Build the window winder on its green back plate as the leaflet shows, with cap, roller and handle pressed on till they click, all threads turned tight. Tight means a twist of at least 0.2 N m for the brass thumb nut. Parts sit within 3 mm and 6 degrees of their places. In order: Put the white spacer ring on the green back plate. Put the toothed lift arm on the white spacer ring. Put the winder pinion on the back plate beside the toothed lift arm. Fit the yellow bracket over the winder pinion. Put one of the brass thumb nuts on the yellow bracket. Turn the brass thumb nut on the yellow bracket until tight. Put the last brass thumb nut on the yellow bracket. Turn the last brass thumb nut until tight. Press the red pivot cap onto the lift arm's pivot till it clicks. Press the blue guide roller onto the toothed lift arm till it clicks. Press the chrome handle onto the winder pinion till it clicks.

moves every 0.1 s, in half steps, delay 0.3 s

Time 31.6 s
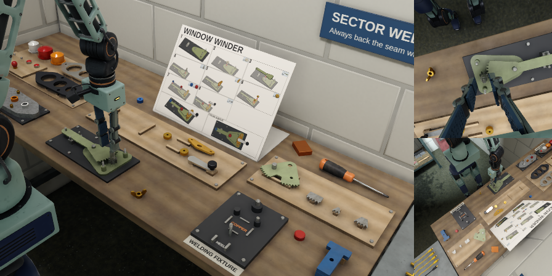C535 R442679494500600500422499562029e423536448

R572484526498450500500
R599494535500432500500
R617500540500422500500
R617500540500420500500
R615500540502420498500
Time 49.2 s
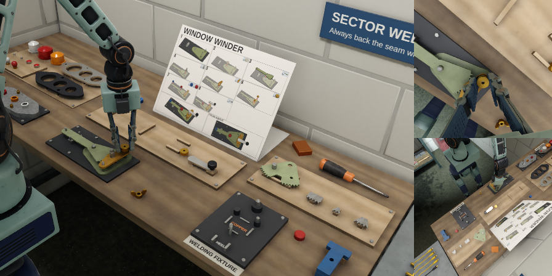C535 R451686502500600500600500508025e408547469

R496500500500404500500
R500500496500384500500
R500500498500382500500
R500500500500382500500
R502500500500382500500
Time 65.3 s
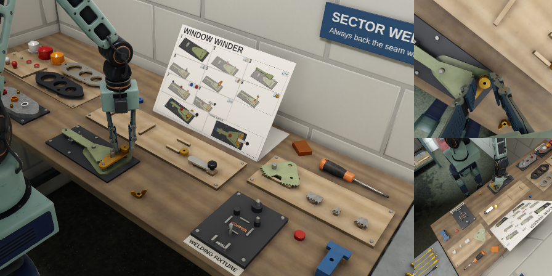C535 R450686502501600500590499544031e411545467

R502500498500382500500
R500500500500380500500
R500500500500382500500
R502500500500384500500
R502500500500384500500
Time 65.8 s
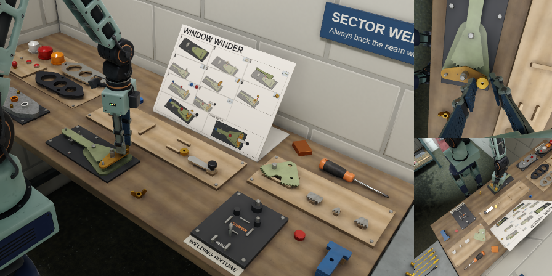C535 R450686502500600500499500600031e421544461

R502500500500384500500
R500500500500384500500
R500500500500382500500
R500500498500382500500e542504477
R500500498500382500500
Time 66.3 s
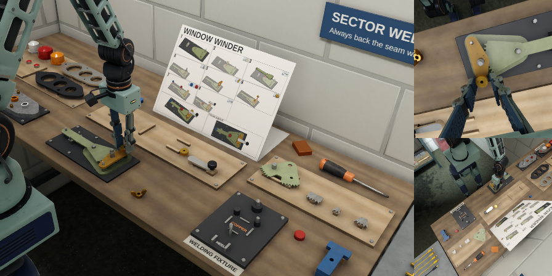C535 R450686503500600500410500543031e431543457

R502500500500382500500
R500500500500384500500
R500500500498382500500
R500500498498382500500
R502502500500384500500
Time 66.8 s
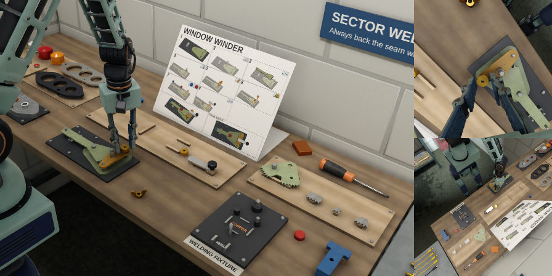C535 R450686503500600500422500437031e441545451

R502502498500384500500
R500500498500384500500
R500500500500392500500
R500500500500432500500
R500500500500476500500
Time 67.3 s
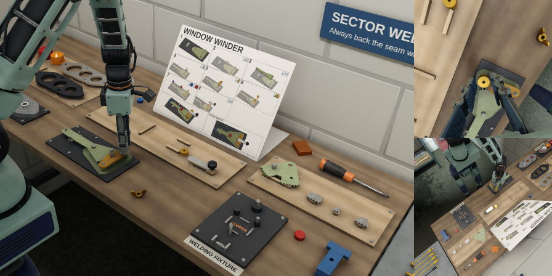C535 R450686502500600500523500403031e452549446

hold
hold
R500500500500548500487
R500500500500594500500
R498500502500608500500
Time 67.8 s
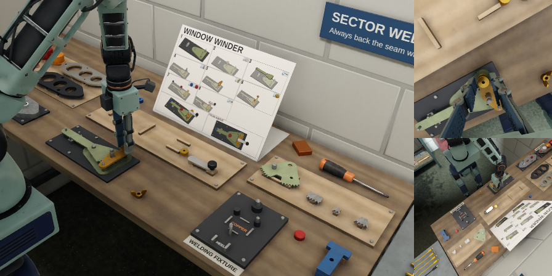C535 R450686503500600500561500421031e454550444

R498500502502610500500
R498500502502612500500
R498500502500610500492
R498500504500610500500
R498500504502612500500
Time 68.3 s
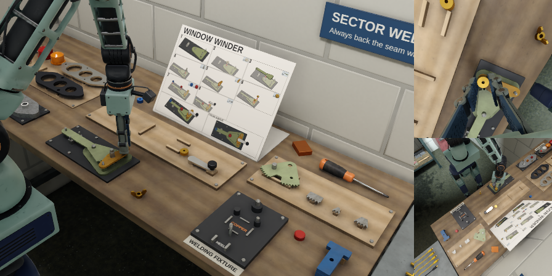C535 R450686502500600500478500402025e445546449

R498500504502612500500
R497500506502610500500
R497500506502610500500
R497498506502612500500
R497498506502610500500
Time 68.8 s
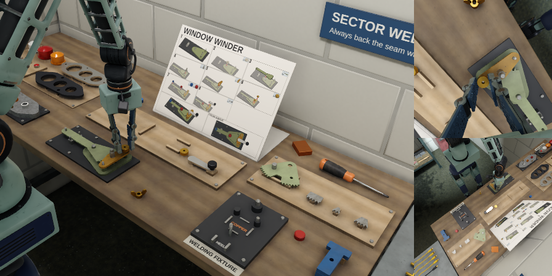C535 R450686502500600500405500470025e436544454

R497498506502608500500
R497498506502610500500
R497498506502612500500
R497498506502608500500
R497498506502610500500
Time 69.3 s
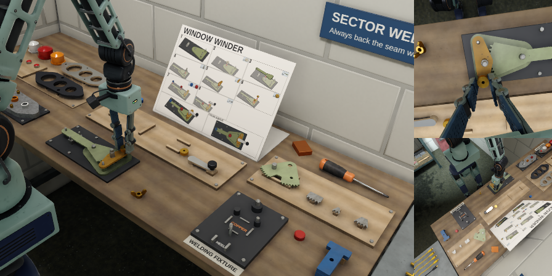C535 R450686502500600500435500576025e427543459

R497498506502610500500
R497498506502610500500
R497498506500610500500
R496498504500608500500
R496498504500586500500
